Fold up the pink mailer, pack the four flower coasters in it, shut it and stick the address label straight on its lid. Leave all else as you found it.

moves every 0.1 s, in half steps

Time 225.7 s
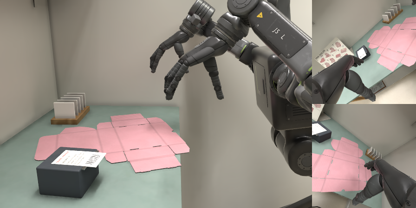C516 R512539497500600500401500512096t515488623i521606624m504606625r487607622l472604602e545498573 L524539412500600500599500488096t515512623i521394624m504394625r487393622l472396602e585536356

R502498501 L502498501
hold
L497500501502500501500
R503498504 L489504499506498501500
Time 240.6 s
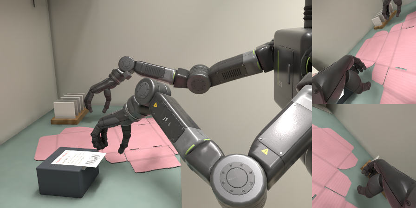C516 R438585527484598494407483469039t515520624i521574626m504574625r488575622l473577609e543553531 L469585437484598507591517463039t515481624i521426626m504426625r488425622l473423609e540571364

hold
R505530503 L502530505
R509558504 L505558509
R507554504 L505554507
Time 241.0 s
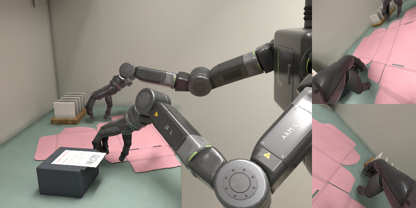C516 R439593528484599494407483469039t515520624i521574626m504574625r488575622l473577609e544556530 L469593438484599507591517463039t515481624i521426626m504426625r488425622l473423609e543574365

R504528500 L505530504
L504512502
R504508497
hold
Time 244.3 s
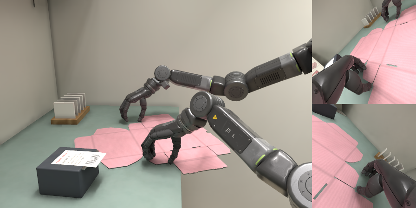C516 R475594525484598494407483468040t515519625i521574626m504574625r488575622l473577609e580561530 L504594439485599507591517463041t515483624i521426626m504426625r488425622l473423609e576575365

Rt499502500 Lt498496500
Lt499497500
Lt499497500
hold
R503498499 L503498499
Rt499501499
R503500499 L502500496
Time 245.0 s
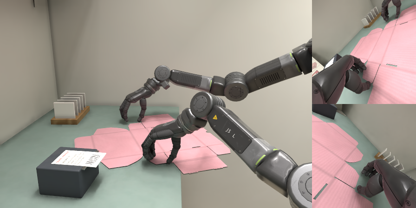C516 R475594525484598494407483468039t515520624i521574626m504574625r488575622l473577609e580561530 L504594439484599506591517463038t514479624i521426626m504426625r488425622l473423609e576576365

R509500500500496500500 L496500494500504500500t500501500
R517500502500488500500 L490500493500508500500t500501500
R526500502502480501500t500499500 L481500493501514503500
R534498499500474500500 L474500494501518503500t500501500
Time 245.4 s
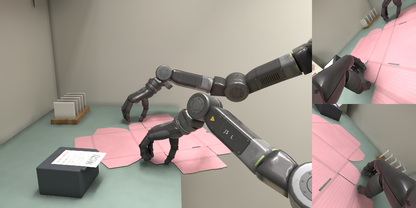C516 R478595526484598493410483460037t514522623i521574626m504574625r488575622l473577609e582562532 L502594438484598508589517457038t515480624i521426626m504426625r488425622l473423609e576574363

R538498499500470500500t500497501 L471502495500520500500
R538498499500470500500 L471502495500520500500t499501500
R539500497498470499500 L473502496499520502500
R542500496498474499500t501497501 L472502498499520502500
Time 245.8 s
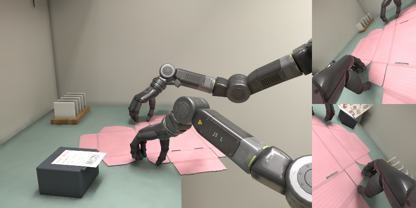C516 R485594525486598490420483443038t514521624i521574626m504574625r488575622l473577609e585564535 L496594438486599509583517446039t516480624i521426626m504426625r488425622l473423609e573570363

R546500498500492500500 L470502498500522500500
R543500499500508500500 L470502501502524501500
R529502501 L481502502t498501501
R512502499t502497501 L494502499
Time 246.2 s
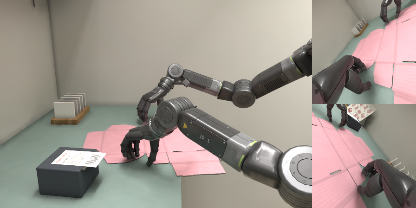C516 R494594525485598490422482440038t514521624i521574626m504574625r488575622l473577609e591571538 L490594438488599512573517434040t516481624i521426626m504426625r488425622l473423609e570567364

Rt502496500 L500502500499502502500t497500501
Lt497500500
hold
R498498499498502499500t503495501 L504502500500498500500
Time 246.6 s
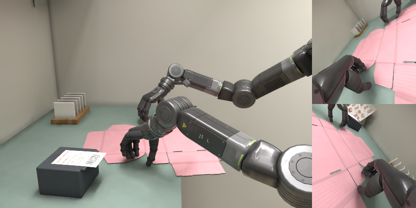C516 R494594525486598490422483440039t514520624i521574626m504574625r488575622l473577609e592571538 L490594438487599511572517433040t516481625i521426626m504426625r488425622l473423609e569567364

R480488504498506499500 L519490498502492501500
R464480509500508500500 L535478497502486501500t498500500
R475492506502506501500t499500500 L549480500500480500500t501500500
R495510502t498503499 L554494500500476500500
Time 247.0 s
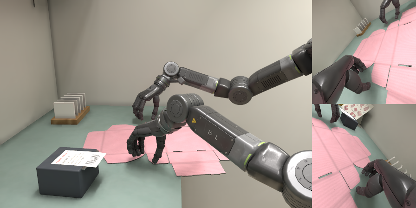C516 R489593526486599490420483443043t517516625i521574626m504574625r488575622l473577609e587567537 L496592437486598511579517441040t513481625i521426626m504426625r488425622l473423609e572569362

R504514500 L538510501500484500500
L515518501
L504516502
hold
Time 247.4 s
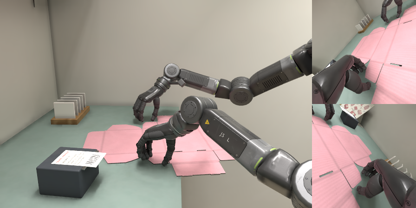C516 R489594526486599491420483443040t515519624i521574626m504574625r488575622l473577609e588567537 L501594438485598510583518447040t514481625i521426626m504426625r488425622l473423609e575572361

Rt499501500
Lt501499500
hold
R504500500t499502500 L506502501
R510500498 L510502503
R514500498 L512502503
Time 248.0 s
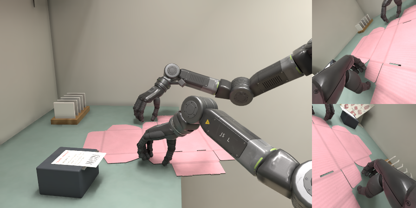C516 R490594526486599491419483443039t514520624i521574626m504574625r488575622l473577609e589568537 L501594438486599510583517447038t514479624i521426626m504426625r488425622l473423609e575572361

R514500498497496501500 L505502503500504500500t502501500
R515500496497490501500t501499501 L484502501500510500500
R514500494500486500500t501498501 L461502498500516500500t502502500
R512500495500494500500t502497501 L444502497499520502500
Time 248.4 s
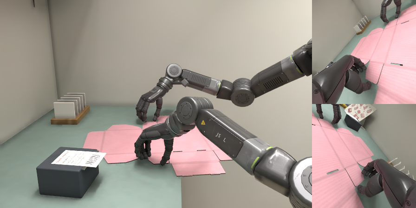C516 R492594526486598489422482440037t514522624i521574626m504574625r488575622l473577609e590569538 L499594438486599510580517443039t516481624i521426626m504426625r488425622l473423609e574570361

R509500495500504500500 L441502498501522503500
R508500497500506500500t502496500 L462502497502514501500t499501500
Rt502496500 Lt498500500
Rt502495500 Lt497500500
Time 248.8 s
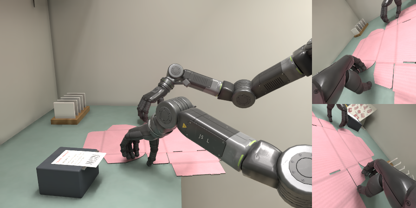C516 R494594525486598490422483440038t514521624i521574626m504574625r488575622l473577609e591571538 L490594438488599512573517434040t518481624i521426626m504426625r488425622l473423609e570567364

hold
R498498499500502500500 L503498499t496500500
R482488505500504500500 L516488499499494502500
R467480508500504500500t501496501 L534478499499486502500t497501500
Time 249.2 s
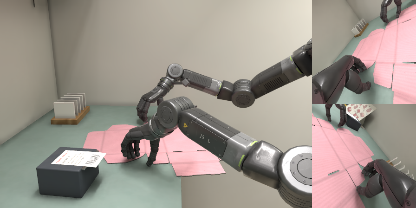C516 R492594526486599490421483441041t516518624i521574626m504574625r488575622l473577609e590569538 L491594438487598511574517435040t514481624i521426626m504426625r488425622l473423609e570567363

R477492506500504500500t499500500 L547482499500480500500t500501500
R497512501t499502500 L550496498500478500500t501500500e520514483
L536510500500486500500
R503502499 L515518501
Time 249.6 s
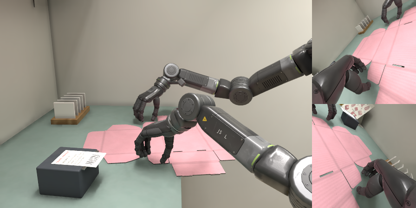C516 R489594526486599490420483442041t515518625i521574626m504574625r488575622l473577609e588567537 L500593437485598510582518446040t514481624i521426626m504426625r488425622l473423609e574570360

Rt500502500 L504514502
hold
hold
R507502499 L506502501t501500500
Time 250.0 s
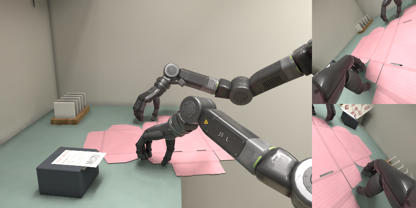C516 R489594526486599490420483442040t515519625i521574626m504574625r488575622l473577609e588567537 L500594438485598509582517446040t514481624i521426626m504426625r488425622l473423609e575571360

R512502499 L510502503
R514500498499498502500t500501500 L512502503
R514500498499496502500 L507502504500502500500t502501501
R513500495500492500500t501499500 L487502500500508500500
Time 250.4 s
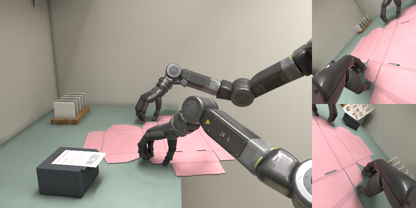C516 R492594526486598490421483441037t514522624i521574626m504574625r488575622l473577609e590569538 L501594438486598510581517445039t514480624i521426626m504426625r488425622l473423609e575571360

R512500495500488500500t501498500 L462502497500516500500t503502501
R510500494500494500500t501497500 L444502497500520500500
R509500495500506500500 L440502495502520501500
Rt502497500 L462502497501514503500t498499500
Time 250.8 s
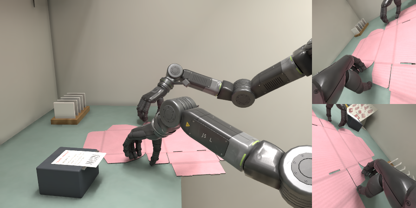C516 R494595525486599490422483439038t514521624i521574626m504574625r488575622l473577609e591570538 L490594438488599512573517434040t518482625i521426626m504426625r488425622l473423609e570566363

R505500498498504499500 Lt497499500
Rt502496501 Lt496499500
hold
R499498497 L502500501500498500500t496500500
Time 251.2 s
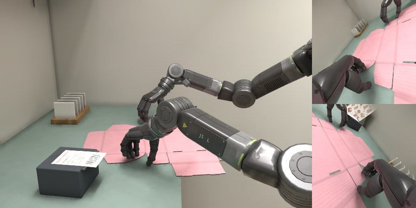C516 R494594525487599489422483440039t515520624i521574626m504574625r488575622l473577609e591571538 L490594438487598512573517434039t516480625i521426626m504426625r488425622l473423609e569566363

R487486485 L511490514500492500500
R474476472500502500500 L520478528500486500500t497500499
R467480464501504503500 L527480536500480500500t500500499
R471496468501504503500t499501500 L528496534500480500500t501500500
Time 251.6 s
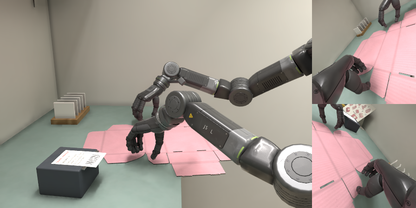C516 R488592519486599490421483442042t516517625i521574626m504574625r488575622l473577609e587568535 L494592444486599510580517443039t514480624i521426626m504426625r488425622l473423609e569567366

R484510479t499502500 L521512521500488500500
R496516494500500500500 L505518507
R504514497500492500500 L487512500499506502500
R504508497500484500500 L471508499499512502500
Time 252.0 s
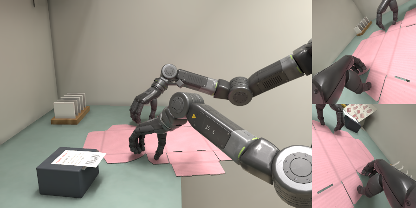C516 R487594517486598490423483439039t515520625i521574626m504574625r488575622l473577609e585567533 L494593446486598510580517443041t516482625i521426626m504426625r488425622l473423609e569569368

R501508498500488500500 L461510498500514500500
L458510499500514500500
R502508501500506500500t500499500 L462510499500514500500
R504504502500512500500 L465506498502514501500t497497499
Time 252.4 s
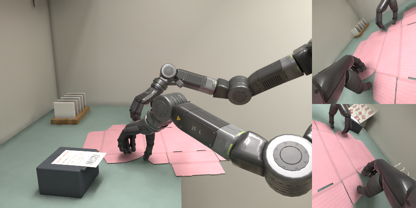C516 R487594517486599490423483439039t515520624i521574626m504574625r488575622l473577609e585566533 L486594446488599511574516435040t516481625i521426626m504426625r488425622l473423609e566565372

R504490500 L478488500501508503500
R503476499t500499500 L494470499
R503474499 L501470498t500501500
L504486497
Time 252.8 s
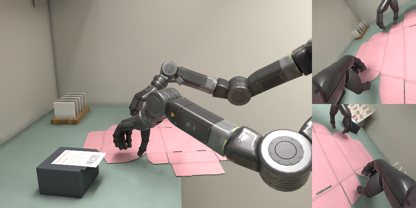C516 R487590517486599490422483440040t515519624i521574626m504574625r488575622l473577609e585566533 L483590446487599511573517433039t515480624i521426626m504426625r488425622l473423609e564562373

hold
hold
hold
hold
R515500538500502500500 L545496495503494504500
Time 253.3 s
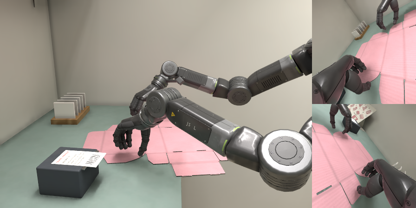C516 R487591517486598490422483440040t515519624i521574626m504574625r488575622l473577609e585566534 L483590446487598512573517433039t515481624i521426626m504426625r488425622l473423609e564562373

R526504570500504500500 L586494489505486504500e540530442
R524514552 L603494486504484506500
R514522516 L605494487504484506500
R506518501 L600496487505484504500
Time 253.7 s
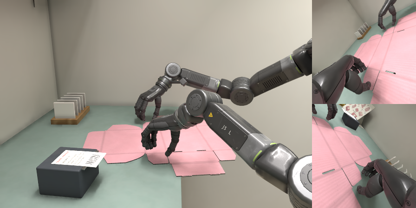C516 R491594527486598490421483442040t515519624i521574626m504574625r488575622l473577609e589568538 L506589443480597513579524444039t515481624i521426626m504426625r488425622l473423609e574570360

L598496486503484504500
L603496486503484504500
L603496486505482504500
L604494489505482504500
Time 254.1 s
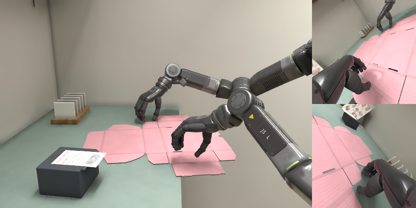C516 R491594527486599490421483442040t515519624i521574626m504574625r488575622l473577609e589568538 L527588441475596513585529455039t515481624i521426626m504426625r488425622l473423609e585577354

L601496489503484504500
L594506495501490503500e538526494
Rt499500500 L582518500499494502500e537524498
L545530504e530518499
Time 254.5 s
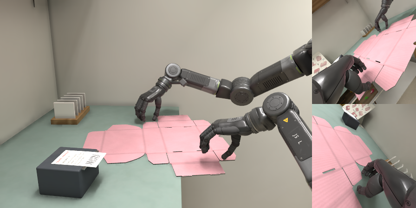C516 R491594527486599490421483442040t515519624i521574626m504574625r488575622l473577609e589568538 L546591440471595513587531462039t515481624i521426626m504426625r488425622l473423609e594583353

R501500498 L511536505e519512498
R507500495 L487526505e504504502
R512500493 L478508505e492498503
R512500493500492500500 L469498496502506501500
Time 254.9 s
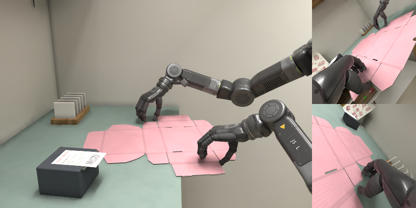C516 R492594526486599490421483441039t513520624i521574626m504574625r488575622l473577609e590569538 L542595441472595512587531461040t515481624i521426626m504426625r488425622l473423609e596584353

R511500492500486500500 L463498484500512500500
R508500493500488500500 L460498476500514500500
R507500495500496500500t502498501 L461498474500514500500
R507500495498506499500 L460496476502514501500
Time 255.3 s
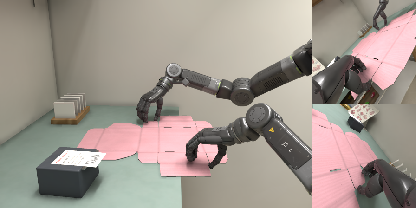C516 R493594525487599490425483436038t513521624i521574626m504574625r488575622l473577609e590569538 L534595436473595515582531452040t515481624i521426626m504426625r488425622l473423609e594578346

R506500496497512501500t503497501 L464496478502512501500
R504500497 L484492483
Rt504497500 L505486489500502500500
L510472494
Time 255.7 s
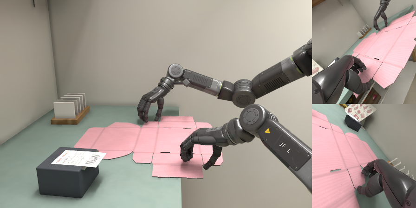C516 R494594525486598489422482440039t514519625i521574626m504574625r488575622l473577609e591570538 L531593433474595517580531449040t515481624i521426626m504426625r488425622l473423609e593573342

L502462496
Rt503498500 L498472499
hold
hold
hold
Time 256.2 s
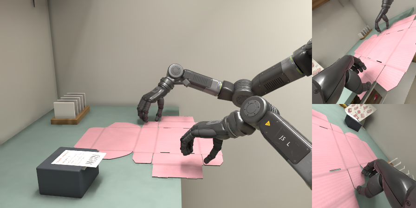C516 R494594525486598489422482440040t515519624i521574626m504574625r488575622l473577609e591570538 L531589433474595517580531449040t515481624i521426626m504426625r488425622l473423609e591571341

R509478495503494499500t502492500i500506500m500506500r500506500l500505500 L454502507497506496500
R517458488504488497500t502485500i500512500m500511500r500511500l500511500 L409506513495512493500
R523462471506478496500t500483500i500516500m500516500r500516500l500513499 L387506516495512493500
R535484452507470495500t498484500i500517500m500518500r500517500l500513497 L392506516495512493500
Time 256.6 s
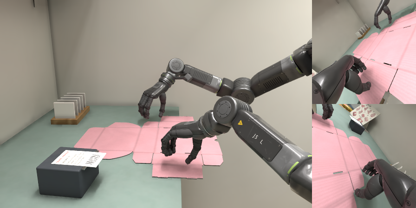C516 R497589522489599491428486432063t517506624i521585626m504584626r488585622l472588609e590569539 L515591435479597515578526443040t515481624i521426626m504426625r488425622l473423609e582568347

R541490444507466495500t498485500i500518500m500518500r500515499l500513495 L395506515495514493500
R541492444507466495500t498486498m500516499r500516500l500514494 L395506515495514493500
R541494444507466495500i500508499m500510500r500511500 L409504513499516497500
R539494443507464495500t500496499i500505499m500505500 L432500511503520504500
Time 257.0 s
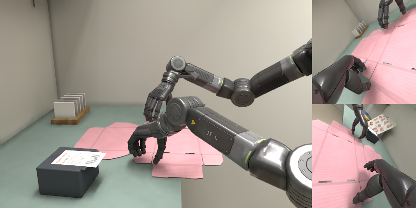C516 R505588510494600495447493416096t515489623i521603625m504605625r487605622l473602604e590569537 L493592438486598514572520433040t515481624i521426626m504426625r488425622l473423609e570563359

R540494442507464495500i500503499 L464498505509524509500
R539494443507466495500l499502499 L492494503515526514500
R540496446507468495500 L503494499519528516500
R535496451504470495500 L504494500518528513500
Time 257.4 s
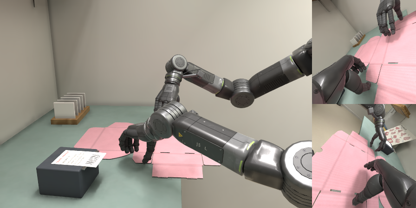C516 R514587498498600500470500404096t515488623i521604625m504606626r487607622l472604603e588569534 L488592439482595526555532423040t515481624i521426626m504426625r488425622l473423609e570563360

R521506466502478496500 L502496501512518508500
R510514480501488498500
R503516488501492498500
R505518489500492500500
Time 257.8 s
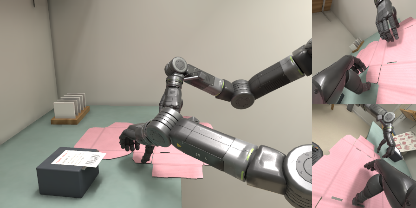C516 R517589493500600501481501402096t515488623i521604625m504606626r487607622l472604602e587570531 L488592440481593533548538421040t515481624i521426626m504426625r488425622l473423609e570564360

R505520489500494500500
R504522493500496500500
R502526496
R503528499
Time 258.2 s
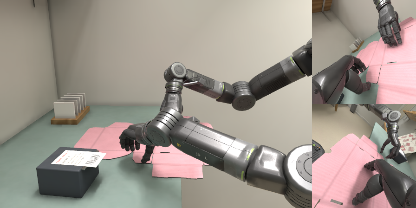C516 R517595491500600501486501401096t515488623i521604625m504606625r487607622l472604602e588571530 L488592440481593532548538421040t515481624i521426626m504426625r488425622l473423609e570564360

R504520502
hold
Rm500501501
R502516501
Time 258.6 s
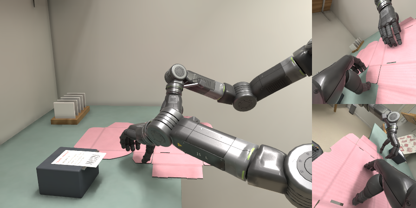C516 R517595491499600499486499401096t515488623i521604625m504606624r487607622l472604602e588572530 L488592440481593532548538421040t515481624i521426626m504426625r488425622l473423609e570564360

L500498500
L501504498
L502508496
Rm499501502 L500506504
